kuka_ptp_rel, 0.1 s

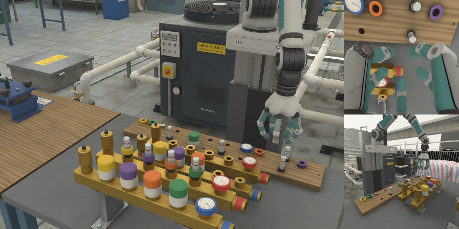R joints -25 42 103 0 35 -14, 540 229 161, 0 0 -100, 77 64 0, 51, tips 0 -33 147, 32 -10 147, 20 27 147, -20 27 147, -32 -10 147. Torso joints 868. Base. Camera 1520 390 712, -78 -43 -45, -49 87 0

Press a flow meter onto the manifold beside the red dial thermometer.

PTP_REL {A1 -0.93, A2 1.15, A3 0.24, A4 -0.10, A5 -1.58, A6 1.88}
